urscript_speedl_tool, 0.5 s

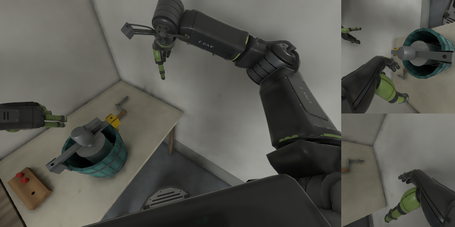R -41 284 460, 1 100 0, -22 0 98, 96, tips 15 -12 123, 21 106 124, 4 106 125, -13 107 122, -28 104 102. L -421 353 226, -28 86 43, -94 -16 -30, 72, tips 15 -3 124, 24 -90 126, 6 -90 125, -10 -40 66, -22 -39 59. Base. Camera 1434, 0 79 62, 100 0 0

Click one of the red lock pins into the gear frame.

speedl(in_tool([0.000, 0.000, 0.000, 0.00, 0.00, 0.00]), a=5) # right
rq_move(0) # right
set_thumb([0.000, 0.000, 0.000]) # right
set_index([0.000, 0.000, 0.000]) # right
set_middle([0.000, 0.000, 0.000]) # right
set_ring([0.000, 0.000, 0.000]) # right
set_little([0.000, 0.000, 0.000]) # right
speedl(in_tool([0.017, 0.082, 0.072, -0.51, -0.18, -0.81]), a=5) # left
rq_move(66) # left
set_thumb([0.000, 0.000, 0.000]) # left
set_index([0.000, 0.000, 0.000]) # left
set_middle([0.000, 0.000, 0.000]) # left
set_ring([0.000, 0.000, 0.000]) # left
set_little([0.000, 0.000, 0.000]) # left
set_base([0.000, 0.000, 0.000])
